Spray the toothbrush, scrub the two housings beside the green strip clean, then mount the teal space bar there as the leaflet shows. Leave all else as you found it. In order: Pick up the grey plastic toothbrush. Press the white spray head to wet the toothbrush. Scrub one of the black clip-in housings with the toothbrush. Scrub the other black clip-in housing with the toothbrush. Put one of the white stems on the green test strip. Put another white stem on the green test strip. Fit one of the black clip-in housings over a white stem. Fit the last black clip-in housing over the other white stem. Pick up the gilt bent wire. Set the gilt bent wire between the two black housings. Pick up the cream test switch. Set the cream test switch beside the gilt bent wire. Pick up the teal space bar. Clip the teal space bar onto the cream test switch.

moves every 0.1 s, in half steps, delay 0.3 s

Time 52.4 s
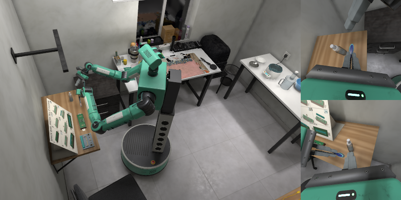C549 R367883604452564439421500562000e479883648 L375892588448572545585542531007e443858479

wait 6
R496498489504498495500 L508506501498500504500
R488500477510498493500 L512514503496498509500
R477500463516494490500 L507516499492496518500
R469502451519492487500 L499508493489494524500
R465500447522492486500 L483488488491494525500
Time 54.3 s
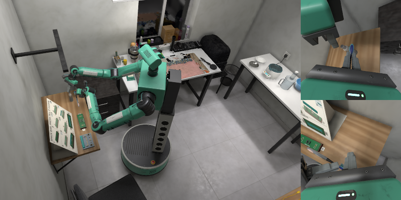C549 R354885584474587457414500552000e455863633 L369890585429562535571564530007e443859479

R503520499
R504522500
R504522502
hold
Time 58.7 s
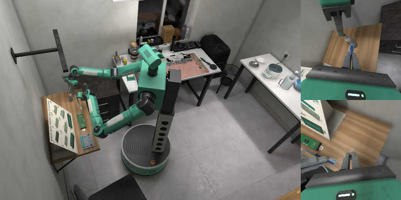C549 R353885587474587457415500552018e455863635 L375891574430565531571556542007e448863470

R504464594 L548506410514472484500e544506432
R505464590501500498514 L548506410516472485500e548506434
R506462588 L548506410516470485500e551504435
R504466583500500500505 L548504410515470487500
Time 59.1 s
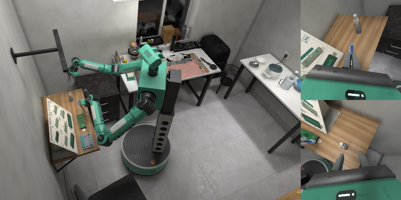C549 R354876606474586457415500552051e456860646 L385891554433570526566541562007e457866455

R505476562 L549504412513472486500
R504484539 L549504412513470486500
R503492517 L547504411514470489500
L548504410514470489500
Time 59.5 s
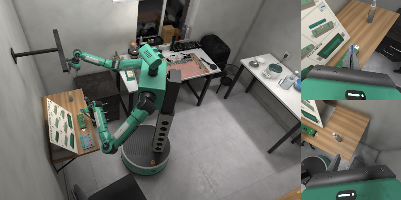C549 R355869625474587457415500552070e456854655 L395892535435574520555526580007e469867440

L547504411512470488500
L547504411512468488500e556464440
R502500501 L548506414511468490500e556456440
L544508421510472492500
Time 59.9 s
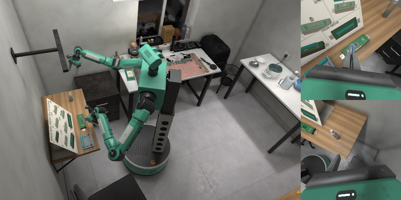C549 R355867630474586457415500552070e457853658 L406893515439578514537513592007e483864426

L529518450507482494500
R502498501 L512528479503492497500
L502528495
L502520501
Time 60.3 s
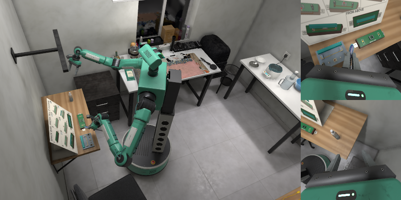C549 R355867630474586457415500552070e457853658 L416895497443582508516502599007e496855413

hold
L502500501
hold
hold
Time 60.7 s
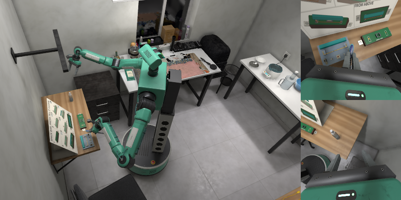C549 R355867630474587457415500552070e456853658 L417900494444582507512500599007e499855411

hold
hold
R503500503
hold
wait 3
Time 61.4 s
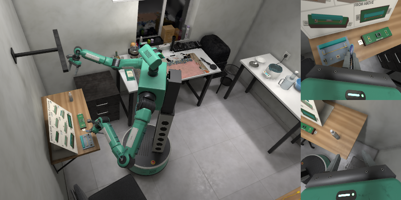C549 R355867630474587457415500552070e457853658 L417901494443582507512500599007e499855411

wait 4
L503510499
L502522496499502502500
L502526496
L502526496
L501522498
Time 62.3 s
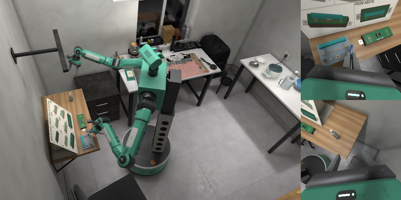C549 R355867631474587457415500552070e457853658 L417902493443582507512500599007e499855411

L502518501
L504514502
L502508501
L502504501500500500500
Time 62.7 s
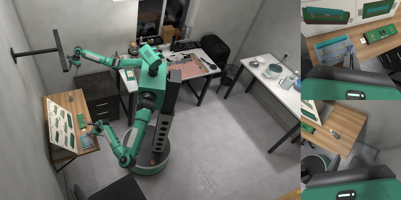C549 R355867631474587457415500552070e457853658 L417908493443582507513500599007e501856412

hold
hold
L509504500
L511502500
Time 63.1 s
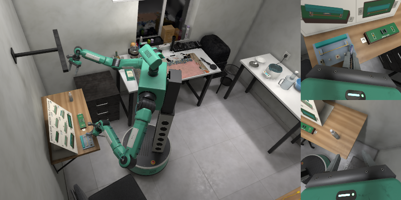C549 R355867631474586457415500552070e457853658 L417909493442581507513501599007e502857412

L495502502
L479502504
L502502501
R502500501 L530502496
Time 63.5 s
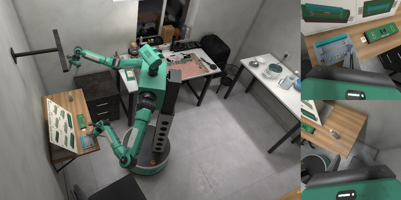C549 R355867631474586457415500552070e457853658 L418909493442581507513500599007e502857412

L512502499
L479502504
L495502502
L525502498
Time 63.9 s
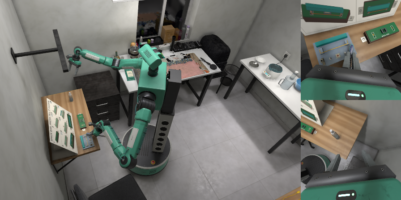C549 R355867631474587457415500552070e457853658 L418909493442581507513500599007e502857411

L510502498
L481502503
L495502502
L525502498
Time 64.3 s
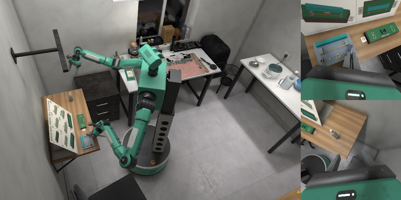C549 R355867631474587457415500552070e457853658 L418909493442581507513500599007e503857412

L509502500e499496497
L480502504e480506511
L497502501
L527502499
